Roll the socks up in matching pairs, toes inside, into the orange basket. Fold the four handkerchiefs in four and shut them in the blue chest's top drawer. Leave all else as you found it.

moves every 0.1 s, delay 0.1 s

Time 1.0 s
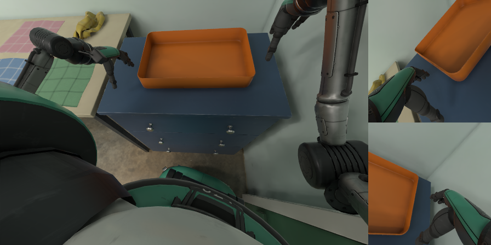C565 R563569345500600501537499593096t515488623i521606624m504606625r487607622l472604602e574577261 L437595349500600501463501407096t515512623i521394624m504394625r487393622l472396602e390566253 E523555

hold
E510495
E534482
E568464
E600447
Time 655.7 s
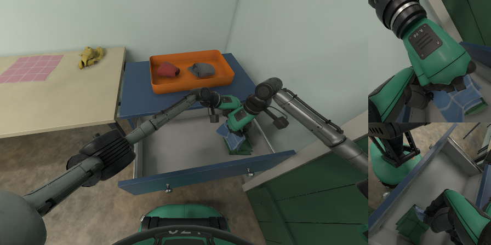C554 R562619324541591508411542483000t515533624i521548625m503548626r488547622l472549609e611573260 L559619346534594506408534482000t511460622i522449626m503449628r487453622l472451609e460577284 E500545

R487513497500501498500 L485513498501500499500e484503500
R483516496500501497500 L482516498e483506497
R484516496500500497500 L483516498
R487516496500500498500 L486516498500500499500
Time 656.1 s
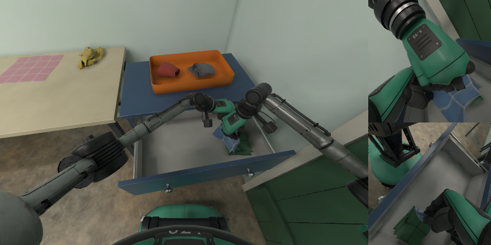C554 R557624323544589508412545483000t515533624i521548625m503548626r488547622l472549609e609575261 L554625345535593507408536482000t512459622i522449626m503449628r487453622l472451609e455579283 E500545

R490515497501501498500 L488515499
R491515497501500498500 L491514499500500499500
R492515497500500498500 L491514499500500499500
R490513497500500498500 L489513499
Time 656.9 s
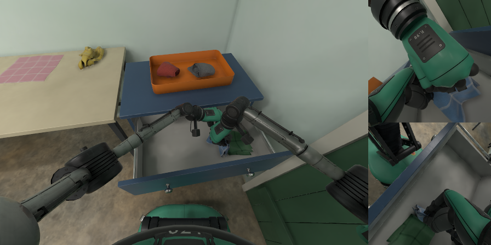C554 R549635321549586510415550484000t515533624i521548625m503548626r488547622l472549609e602581263 L545636343536593507409537482000t512459622i522449626m503449628r487453622l472451609e450584278 E500545

R488510497500500498500 L487509499
R488509497 L487508499
R487509497501500499500 L487509499
R487510497501500498500 L487510498
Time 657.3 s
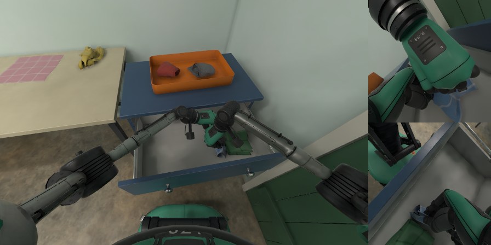C554 R544639320551585510416552484000t515533624i521548625m503548626r488547622l472549609e598583264 L540640342536593507409537482000t512459622i522449626m503449628r487453622l472451609e447586276 E500545

R487512496500500498500 L487511498
R487512496500501498500 L487511499
R487512497 L486511498
R487511497500500498500 L486511499
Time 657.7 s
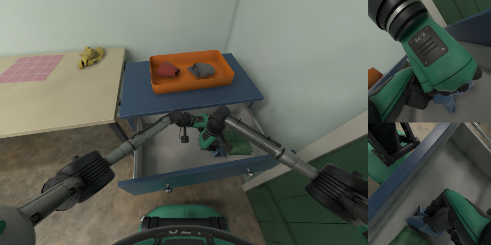C554 R539644319554584510418555484000t515533624i521548625m503548626r488547622l472549609e593585265 L535645341536593507409537482000t512459622i522449626m503449628r487453622l472451609e445588274 E500545

R487511497 L486511499
R487512497501500498500 L487511499
R487512496 L486511498
R486511496501500498500 L485510498500501499500
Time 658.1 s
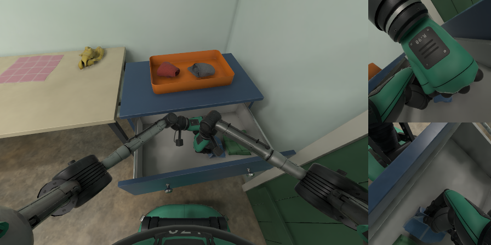C554 R533649318556582511420557484000t515533624i521548625m503548626r488547622l472549609e588587266 L530650340536593507409537482000t512459622i522449626m503449628r487453622l472451609e443589272 E500545

R485510496 L484510498
R484509496500501498500 L484509498
R484510496 L484509498
R484510496500500499500 L484509499
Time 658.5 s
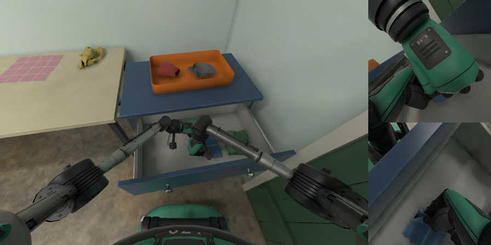C554 R527653317558580511421559485000t515533624i521548625m503548626r488547622l472549609e583589267 L524654339537593507409538483000t512459622i522449626m503449628r487453622l472451609e441591269 E500545

R484510496501500499500 L483509499500500499500
R484509496501500498500 L483509498
R485509496500500498500 L484509498
R491505498 L490505499
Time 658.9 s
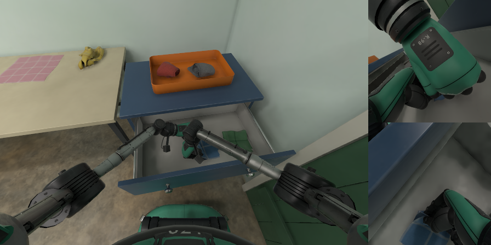C554 R521657316560579512423561485000t515533624i521548625m503548626r488547622l472549609e577590267 L517658338538592507409539483000t512459622i522448626m503449628r487453622l472451609e439592267 E500545

L496501501501500500500
R499500499
hold
hold
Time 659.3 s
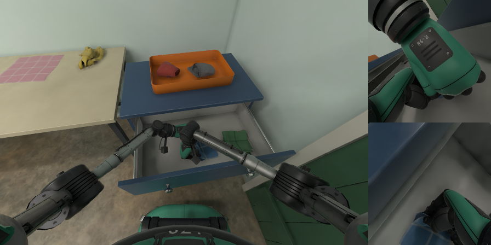C554 R519658315561579512423562485000t515533624i521548625m503548625r488547622l472549609e574591268 L516659338538592508409539483000t512459622i522448626m503449628r487453622l472451609e438592266 E500545

Rt506542478i497479489m502489494r500502500l500502500 L498499501t508468482i496525487m503514491r500498500l500498500
R499499498t503524490i499495496m501501497r499508500l499507501 L497498501t505486493i498509495m502502495r500492500l498492501
R498498498t501501499i500513501m501515500r499518500l499518501 L497498501t503508501i499490499m501486499r499482500l499482501
R497498498t500491500i500518501m500520501r500519500l500516500 L497498501t502517503i499486499m501485499r499478501l500482500
R497498499t500487501i500518499m500517500 L497498500t501521505i500485499m501485500r500487500
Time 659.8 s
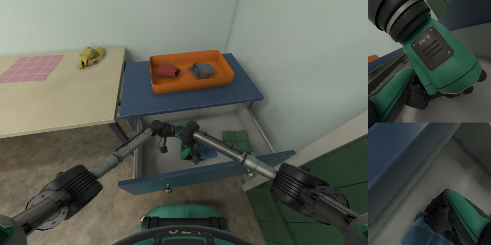C554 R519658315561579512423562485002t515537623i521553625m504554625r487556622l471558610e574591268 L515659338538592508409539483000t514457620i521444626m503445625r487444622l471442610e437592266 E500545

R497497500i500510500m500507500l501506499 L498498499t500513502i500491500m501493499l501494499
R497497500t500497501i500503500 L498498499t500503501i500497500
R497498499m500499500 L498498500t500499500
R498498499 L498498500i500501500
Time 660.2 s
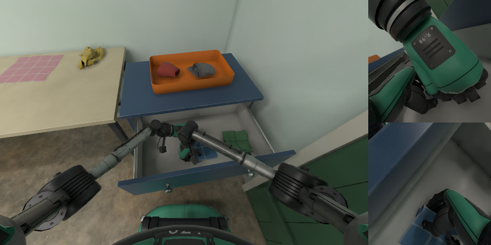C554 R518657315561579511423562485030t515525624i521569625m504569625r487569622l472570609e573591268 L514658338538592508409539483030t515476625i521431625m504431625r487432622l472429609e436592266 E500545

R498498499 L498498500
R498498500 L497499500
R497497499t500498500i500502500m500502500r500502500l500503500 L496498499t500503499i500497500m500497500r500497500l500498500
R494493498t500497500i500503500r500503500 L493493499l500497500
